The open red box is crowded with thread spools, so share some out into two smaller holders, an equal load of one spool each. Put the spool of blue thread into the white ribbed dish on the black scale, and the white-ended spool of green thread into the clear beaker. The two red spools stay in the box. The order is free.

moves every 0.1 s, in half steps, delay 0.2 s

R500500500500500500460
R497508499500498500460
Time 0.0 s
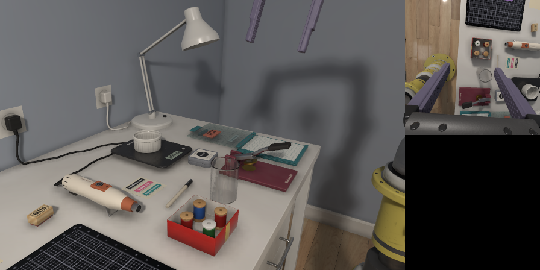C522 R533520381478596483414489550080e619464395

R492520497502494499460
R481540494505490497470
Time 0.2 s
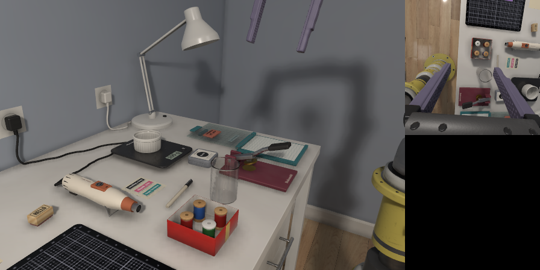C522 R532520381478596483414489550070e619464395

R473562492507486496500
R468580490506480495500
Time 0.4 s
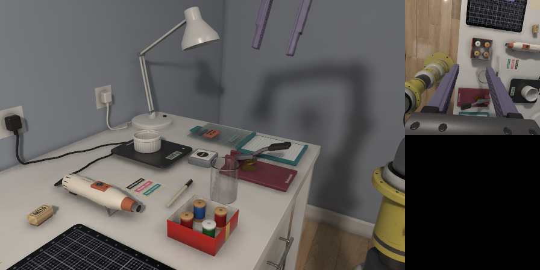C522 R531523381479596483412489547041e618464395

R462590488508476494500
R460596487508476494500
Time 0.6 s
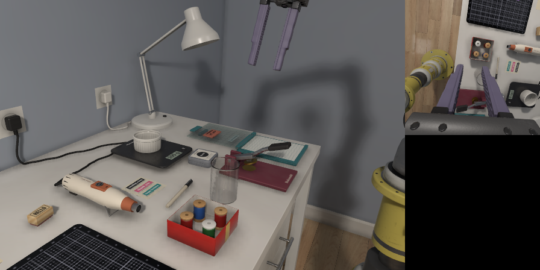C522 R528530380482597485410489541033e614465394

R462596488509476495500
R462596488509476495500
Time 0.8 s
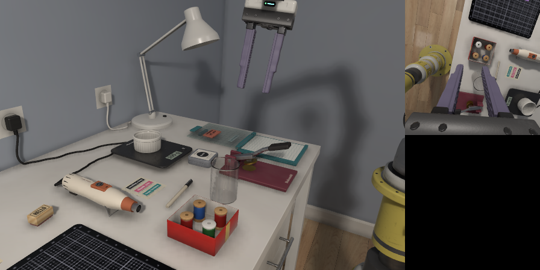C522 R524541379486598486406491532033e606466394

R462598488511476494500
R465598489511476494500
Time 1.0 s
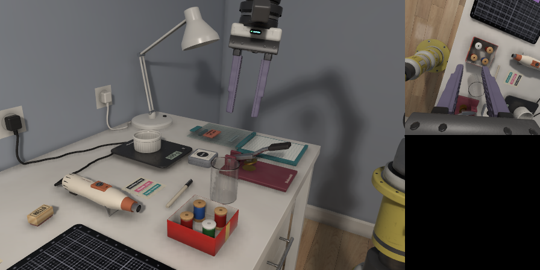C522 R518554377490599489402492521033e594470392

R466598491509476495500
R469598492508476494500
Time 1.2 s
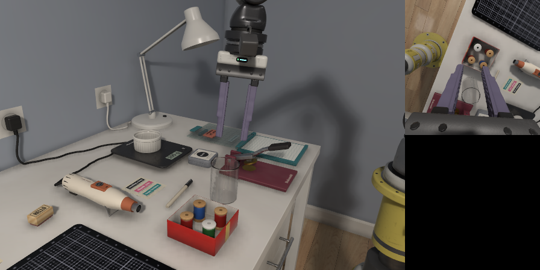C522 R515562376493599492401494514033e590472391

R474596493508478494500
R479586495507480496500
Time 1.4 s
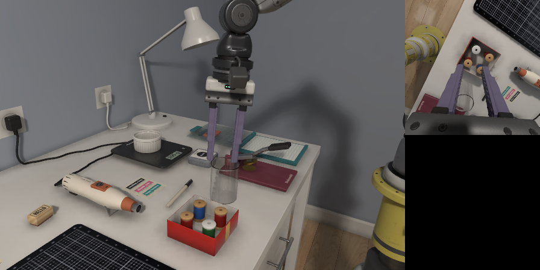C522 R512573375496600494400496504033e581477389

R487570496505484497500
R492552497504488498500
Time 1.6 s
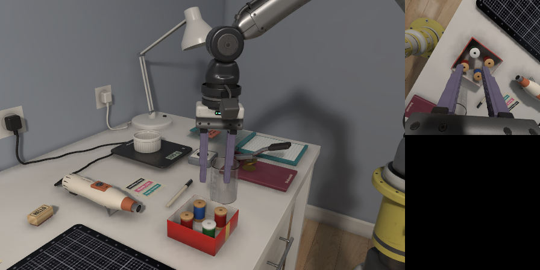C522 R509584374499600497400499496033e573482387

R496536500503492501500
R498520501
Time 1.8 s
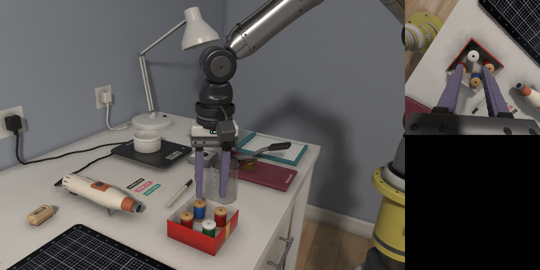C522 R508591374500600499400500490033e568486385

R500508500500500500500
hold
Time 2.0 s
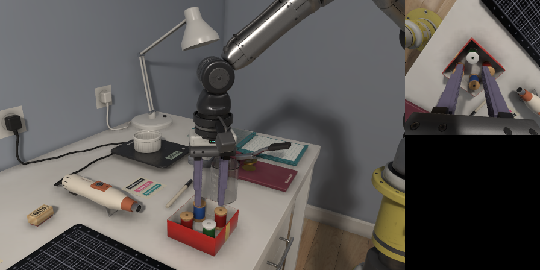C522 R508594374500600500401500488033e566488385

hold
R500500500
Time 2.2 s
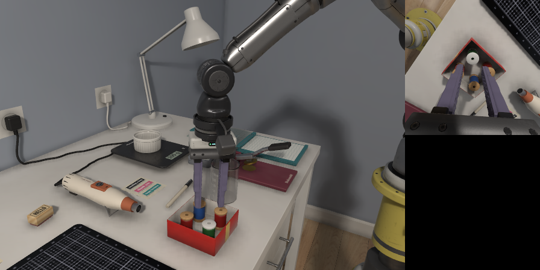C522 R508595374500600500401500488033e566489385

R501512497
R501526497
R501534497
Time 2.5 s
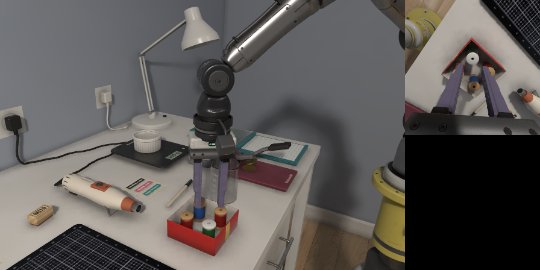C522 R507595374500600500401500488033e566489385

R501534497
R500532500
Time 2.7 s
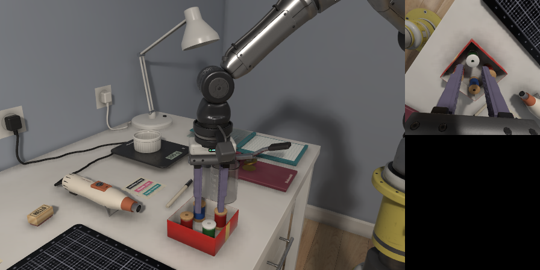C522 R508598374500600500401500488033e565490384

R500528500
R500520500
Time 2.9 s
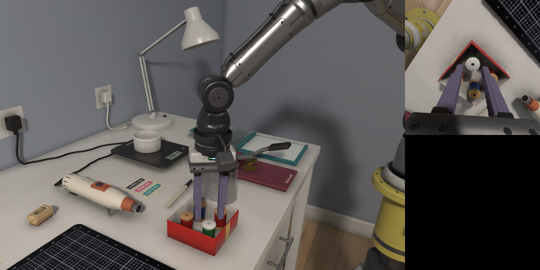C522 R508602373500600500401500488033e563492384

R500514500
hold
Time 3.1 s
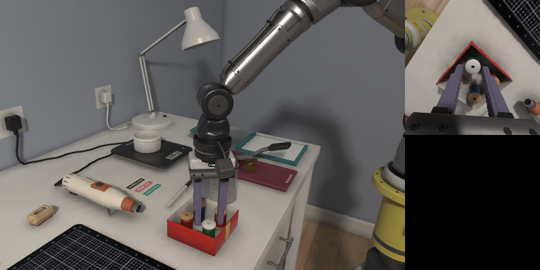C522 R508605373500600500401500488033e562494384

hold
R500500500500500500486
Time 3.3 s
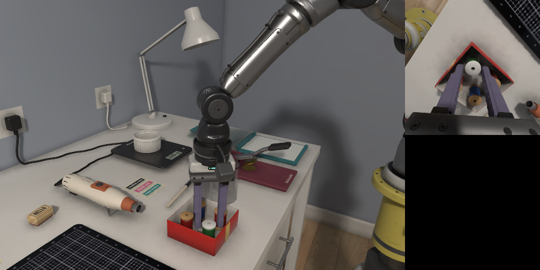C522 R508606373500600500401500488033e561495383

R500500500
hold
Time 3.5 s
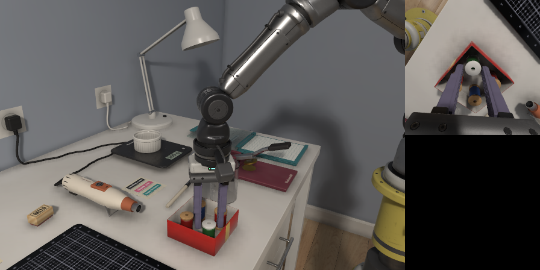C522 R508606373500600500401500488032e561495384

hold
hold
R500500500500500500490
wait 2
R500486500
R500470500
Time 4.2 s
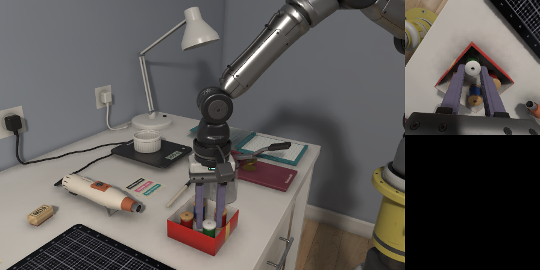C522 R508606373500600500401500488026e561495383

R500452500
R501440502500502500500
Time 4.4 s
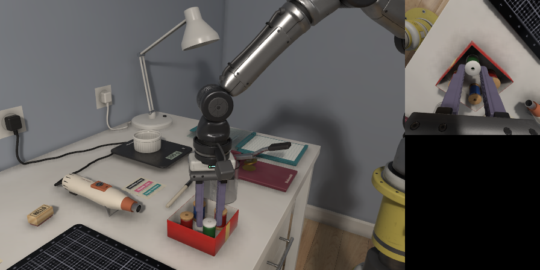C522 R508604373500600500401500488026e562494384

R501428506500512500500
R505422518502522499500
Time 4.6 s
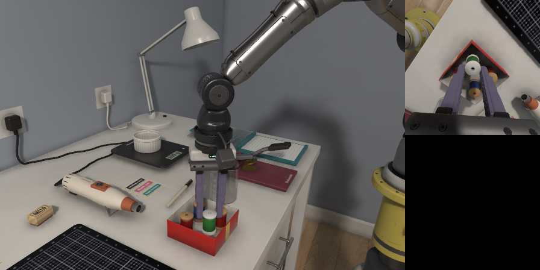C522 R508598373500600500401500488026e564491384

R511426544501530497500
R517436568499534498500
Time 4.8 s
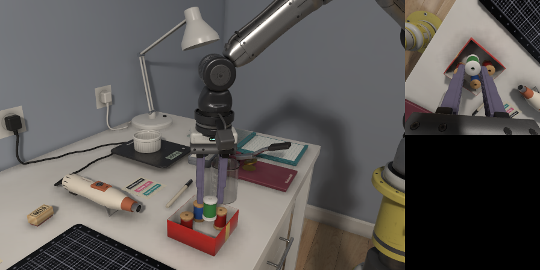C522 R508590375499600500400499494026e567488385

R523458587500536500500
R524478598500536500500
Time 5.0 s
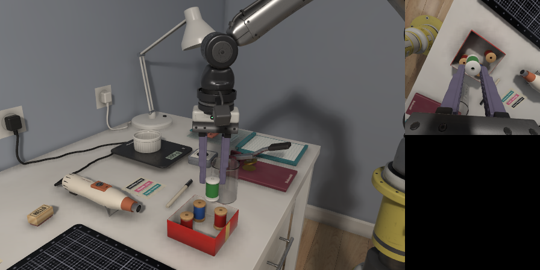C522 R509582380500600500400500506026e571484387

R524494598502534499500
R522500594502532499500
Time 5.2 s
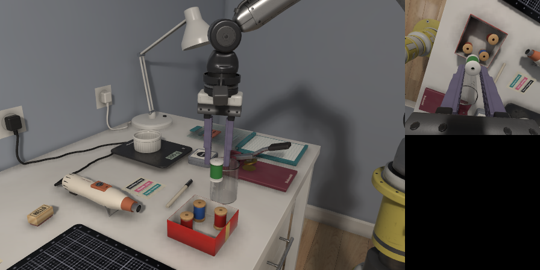C522 R512578390500600499402500520026e575480392

R519504580502528499500
R515506564500524500500
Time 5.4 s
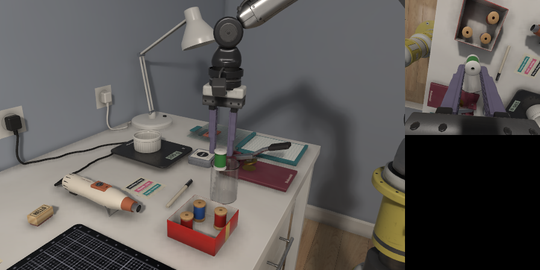C522 R515578401500600500405500532026e577479397

R511510544502516499500
R507510526502508499500
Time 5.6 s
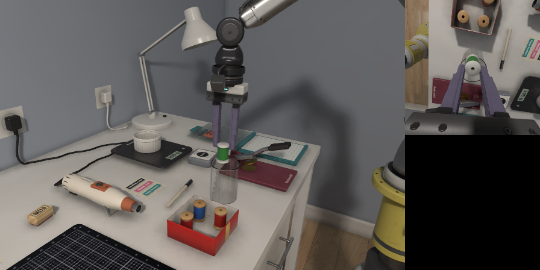C522 R517578409500600499409500542026e579479400

R504506512
hold
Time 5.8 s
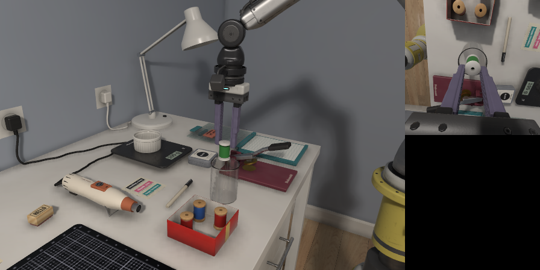C522 R518579413500600500411500546026e579479402

R500500500
hold
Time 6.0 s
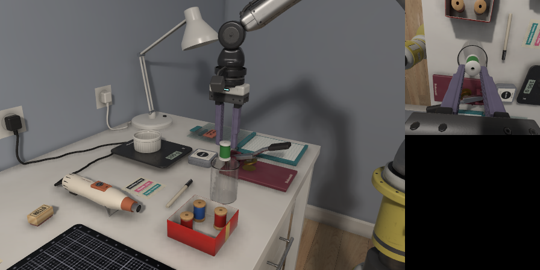C522 R518580414501600500412500547026e579479403

R500502500
R500514500
R500528500
R499544498
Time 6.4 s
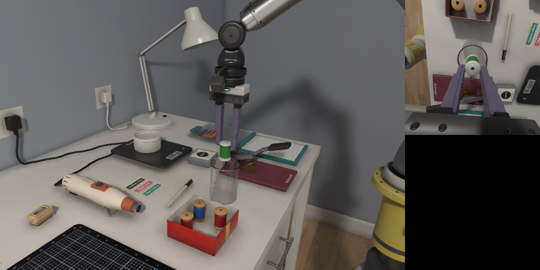C522 R518580414501600500412500547026e579479403

R499556498
R500558500
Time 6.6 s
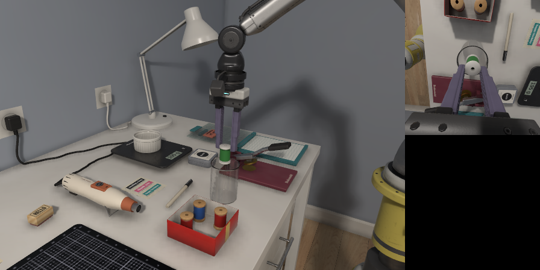C522 R518583414501600500412501547026e578480403

R500554500
R500552500
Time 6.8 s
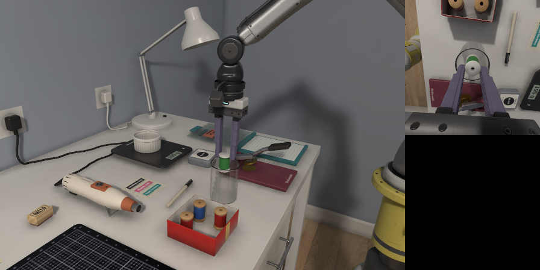C522 R518589414501600500412501547026e575482404

R500548500
R500540500
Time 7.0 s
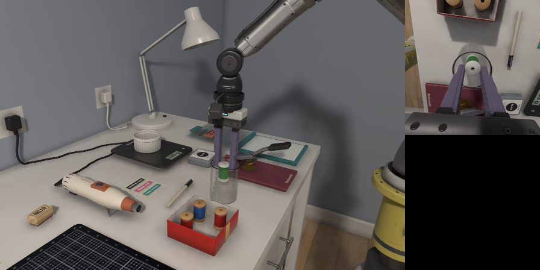C522 R518595414501600500412501547026e572485404

R500530500
R500522500
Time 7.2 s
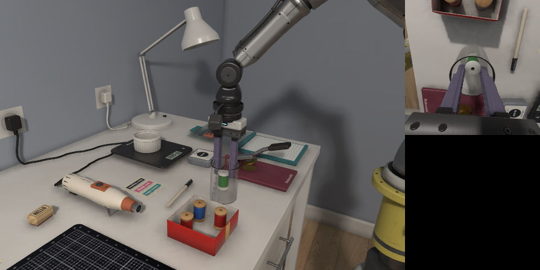C522 R518601414501600500412501547026e569488405

R500516500
hold
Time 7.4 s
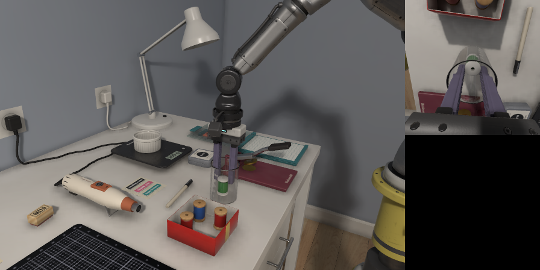C522 R518604414501600500412500547026e568489405

R500502500501500502510
R500500500500500500503
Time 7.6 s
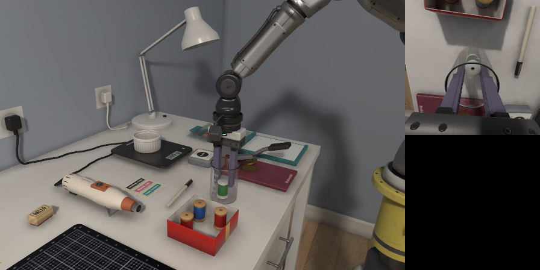C522 R518606414501600500412500547026e567490405

hold
hold
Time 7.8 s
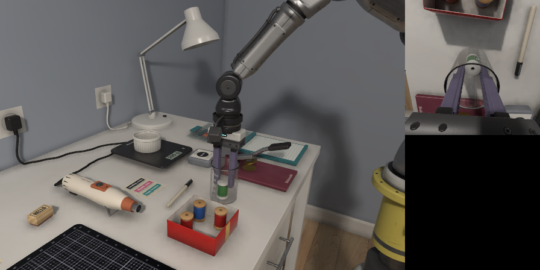C522 R518606414500600500412500547029e567490405

hold
R500500500
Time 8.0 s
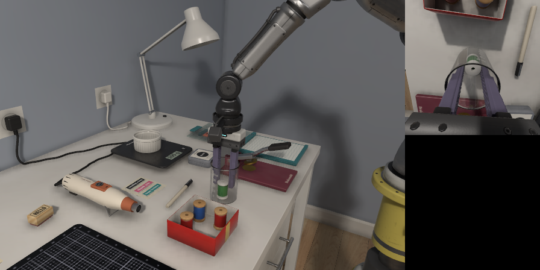C522 R518606414501600500412500547029e567490405

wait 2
R500486500
R500470500
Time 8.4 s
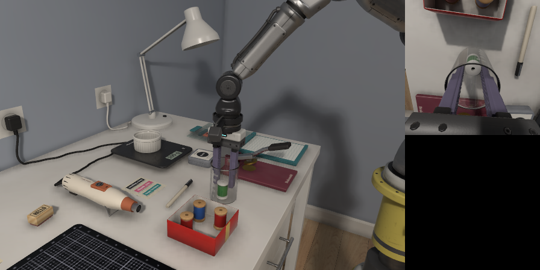C522 R518606414500600500412500547029e567490405

R500452500
R500438500
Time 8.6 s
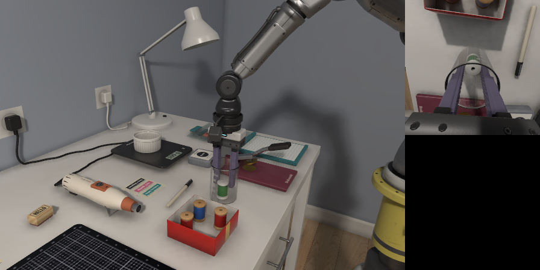C522 R518605414501600500412500547029e567490405

R500436500498502501500
R501444497499504503500
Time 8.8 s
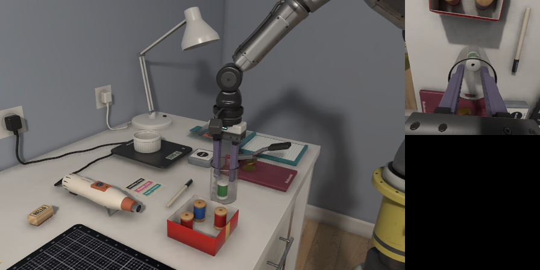C522 R518600414500600500412500547029e570487405

R498458488495514507500
R494472476490524514504
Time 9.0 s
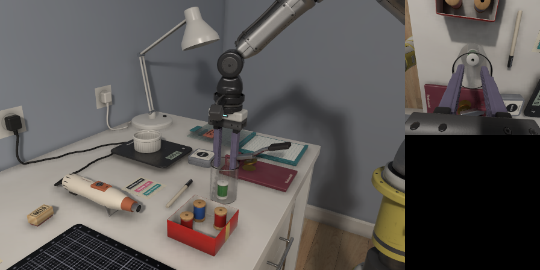C522 R518593414500600500412500547029e573484404

R494486467486528516500
R494496463486530516500
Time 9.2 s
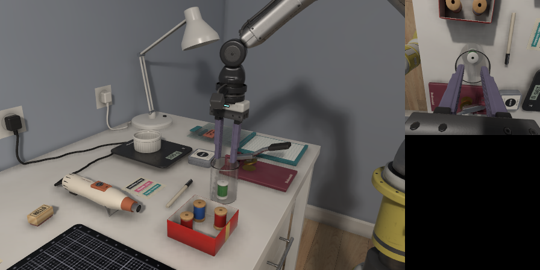C522 R518588413497600498414499551029e577481403

R493502461487530518500
R493506461487528518500
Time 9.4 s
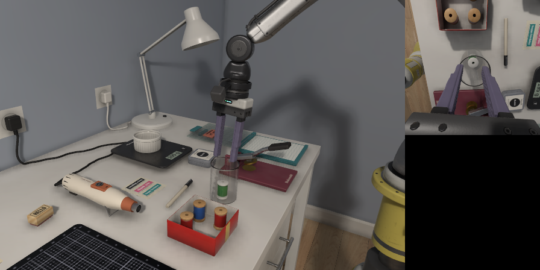C522 R517586410490599494420496560033e580480403

R491508462487528518500
R490510463486530516500
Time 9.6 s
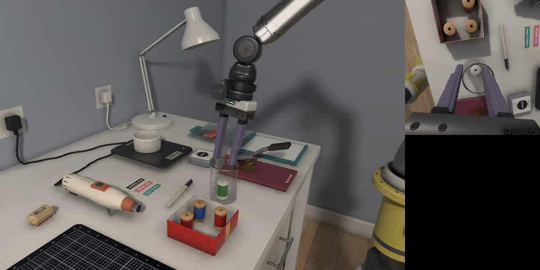C522 R516586405483598491428494569033e583479402

R489512465486530516500
R486514469487528518500
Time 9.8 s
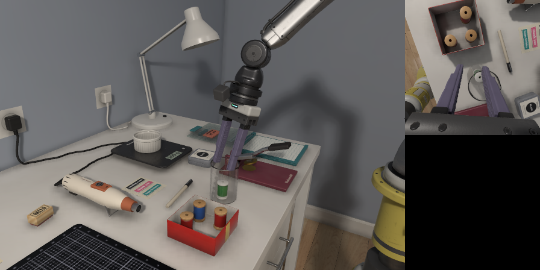C522 R515587401475596488436493577033e585478401

R483518473487528518500
R481522476487528518500
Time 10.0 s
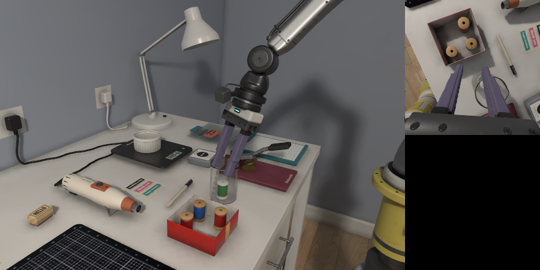C522 R514589397468594486446494584033e586479399

R477522482487530518500
R477524487486528516500
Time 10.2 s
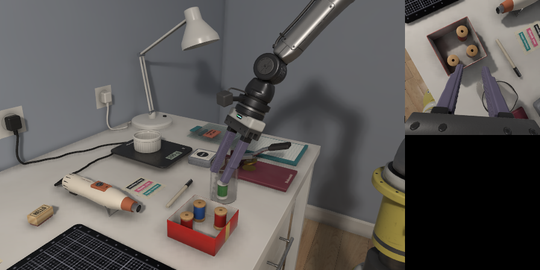C522 R512591394460591486456495590033e587480398

R480522492489522513500
R484518495493514508500
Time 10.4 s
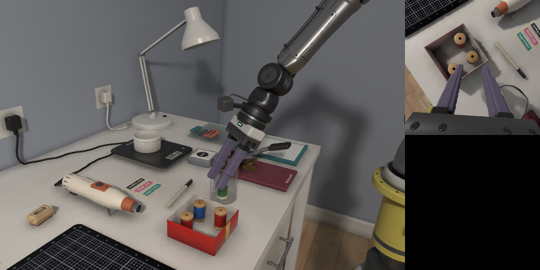C522 R510593392452587487467496594033e588484397

R492512497497506504500
R497504499499502503500
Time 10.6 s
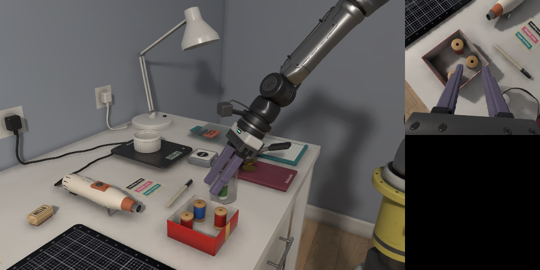C522 R508596391447584487475499597033e590489397

hold
hold
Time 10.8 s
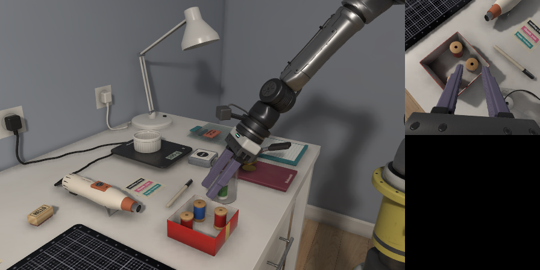C522 R507597391445583488478500597033e591492396

R495508498
R488518495
